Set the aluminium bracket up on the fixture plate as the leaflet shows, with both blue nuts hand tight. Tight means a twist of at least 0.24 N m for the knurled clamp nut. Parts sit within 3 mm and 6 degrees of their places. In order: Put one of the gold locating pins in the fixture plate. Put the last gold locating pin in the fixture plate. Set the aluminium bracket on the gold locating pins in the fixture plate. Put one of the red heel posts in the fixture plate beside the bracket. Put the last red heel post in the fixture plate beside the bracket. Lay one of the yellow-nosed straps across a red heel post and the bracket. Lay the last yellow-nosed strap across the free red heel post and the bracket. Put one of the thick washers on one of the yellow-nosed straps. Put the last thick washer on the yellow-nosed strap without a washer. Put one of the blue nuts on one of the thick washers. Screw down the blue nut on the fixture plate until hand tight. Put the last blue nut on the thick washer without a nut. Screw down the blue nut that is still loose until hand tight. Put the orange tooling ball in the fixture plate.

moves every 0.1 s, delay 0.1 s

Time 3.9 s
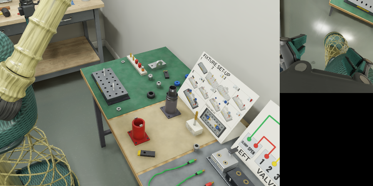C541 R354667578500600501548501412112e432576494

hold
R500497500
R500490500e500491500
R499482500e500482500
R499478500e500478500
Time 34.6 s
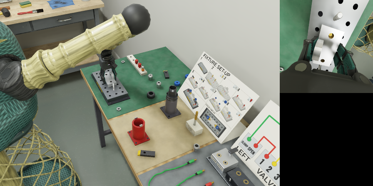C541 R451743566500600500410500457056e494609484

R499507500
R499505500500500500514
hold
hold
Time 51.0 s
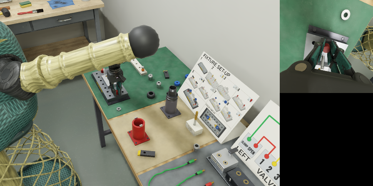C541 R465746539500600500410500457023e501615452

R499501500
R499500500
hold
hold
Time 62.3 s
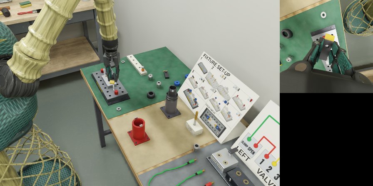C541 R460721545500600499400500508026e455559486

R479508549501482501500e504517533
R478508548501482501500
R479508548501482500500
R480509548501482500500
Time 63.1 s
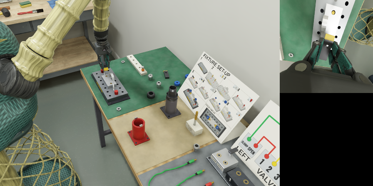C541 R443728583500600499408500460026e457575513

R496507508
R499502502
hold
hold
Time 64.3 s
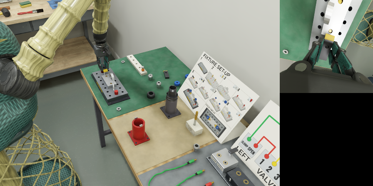C541 R442734585500600500410500456026e457579517

hold
hold
R499505500
R499512500
R500514500
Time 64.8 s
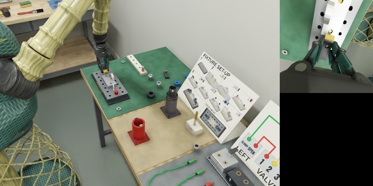C541 R442736585500600500410500456026e457580519

R500512500
R500508499e497504507
R500505500500500500514
R499502500500500500511
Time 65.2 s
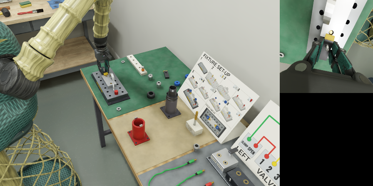C541 R442740585500600500410500457028e457582522

hold
hold
R500499500
hold
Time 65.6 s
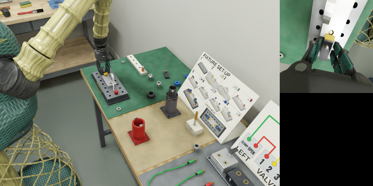C541 R442741585500600500410500456037e457583522

hold
R500488500
R503476501500500500507
R514468502500501500500
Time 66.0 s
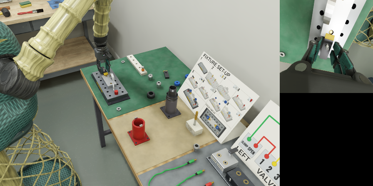C541 R442737585500600500410500456037e457582521

R527469502500502500500e513491471
R540481504500504500500e517500476
R548494505500505500500e522510482
R552501506500505500500e523516486
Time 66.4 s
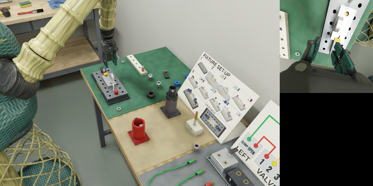C541 R459727587500600500408500461044e465580508

R552503505500505500500e521517489
R552503505500506500500
R551504506500506499500
R550507506500505499500
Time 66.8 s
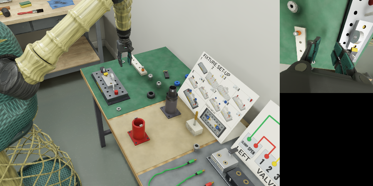C541 R481728589499600500405499469044e475588503

R551508506500505499500
R551508505500506499500e514521499
R550508505500506499500e513522501
R549509506500505500500e513524501
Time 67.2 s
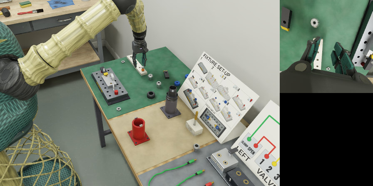C541 R504732591499600499403499477044e482599502

R550510506501505500500e513526503
R550512506501505499500
R550513505500506499500
R547514505500505499500
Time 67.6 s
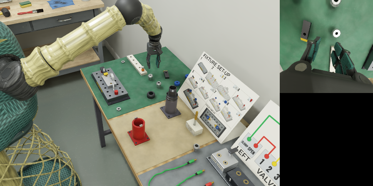C541 R526737594499600499401499485044e488611503

R543514506501505499500
R534512504501504499500
R524508503500503499500
R512503502
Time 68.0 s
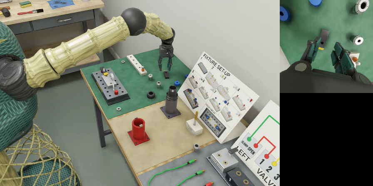C541 R541742595499600500400499491044e491622505

hold
hold
hold
hold
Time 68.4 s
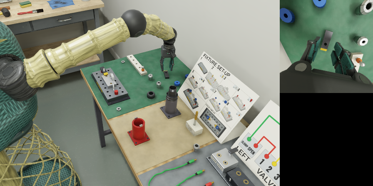C541 R543742595499600500400499492044e491624506

R500508501
R500515500
R500519499e500510506
R501519500
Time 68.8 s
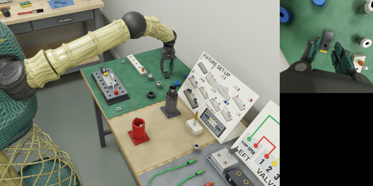C541 R543747595499600499400499492044e492626507

R500517500
R499514499
R499507500
hold
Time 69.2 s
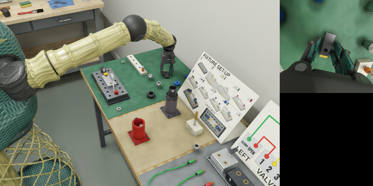C541 R543754595499600500400499492044e492631509

hold
R500499500500500499460
R500499500500500500460
R499500500500500500460
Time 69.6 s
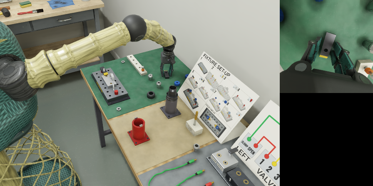C541 R543754595500600500400500492032e492631509

hold
hold
R500500500
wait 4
R499489500
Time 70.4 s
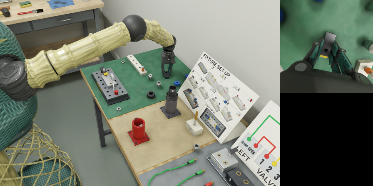C541 R543753595500600500400500492026e492631509

R497478498
R487468493500499500500
R476468486500497500500e496462483
R466475481500496500500e495459480
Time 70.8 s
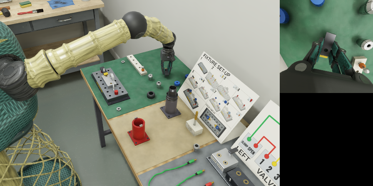C541 R540744593500600500400500490026e491619503

R460485477499495501500e495464479
R458490475499495501500e494467480
R457491475500495501500e493469481
R457490475500495500500
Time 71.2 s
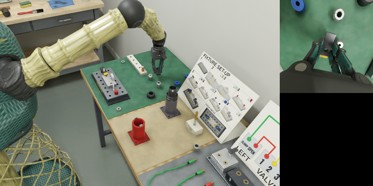C541 R523738583500600500401500483026e488604495

R456490475499494500500
R456491474499494501500
R457491474499495501500e490475487
R458491475499495501500e488475490
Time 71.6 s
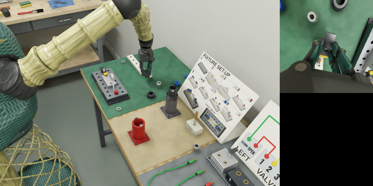C541 R504735572501600501403501475026e484592488

R457491475499494501500e487476491
R456492475499494501500
R457492475500495500500
R457492475500495500500
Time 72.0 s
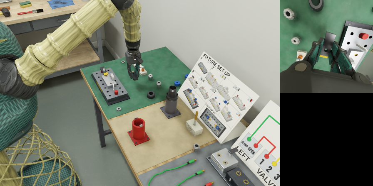C541 R485732561500600500406500467026e478581484

R457492475499494501500e483478496
R459493476499495501500
R462495478499496500500
R472501484499496500500
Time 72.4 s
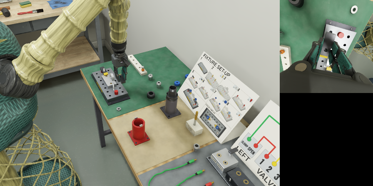C541 R467729550500600500408500460026e469571483

R483506490
R493505496
hold
hold
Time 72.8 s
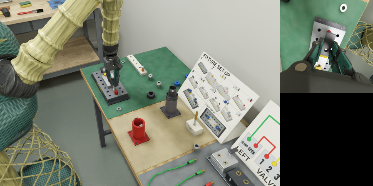C541 R461731547500600499410500457026e468570486

R499499500
hold
R500501500
R499503500
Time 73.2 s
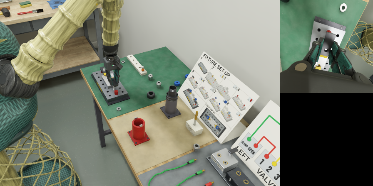C541 R461731547500600499410500457026e468570486

R499506500
R499508500
R500506500
hold
